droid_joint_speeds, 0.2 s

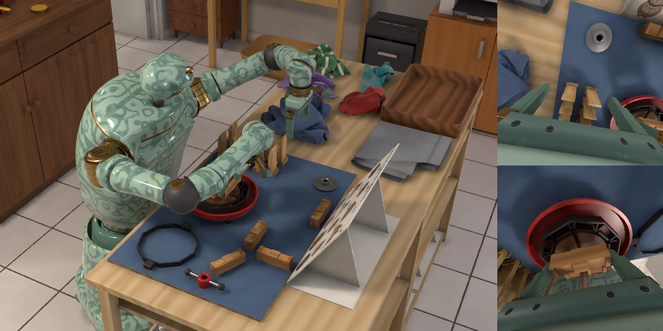R joints 119 17 -81 95 -104 132 37, 445 -33 106, -43 0 -90, 0 -100 0, 99. L joints 138 46 -89 97 -121 138 3, 540 241 183, -1 1 -100, 1 -100 -1, 110. Torso joints 117. Base. Camera 1235 -1454 1297, -37 73 -57, 89 46 1

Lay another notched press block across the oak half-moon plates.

[-0.02, -0.01, -0.01, 0.00, -0.01, -0.02, 0.01, 0.19, 0.00, 0.01, 0.00, 0.00, 0.00, 0.00, 0.00, 0.00, 0.000, 0.000, 0.000, 0.00]
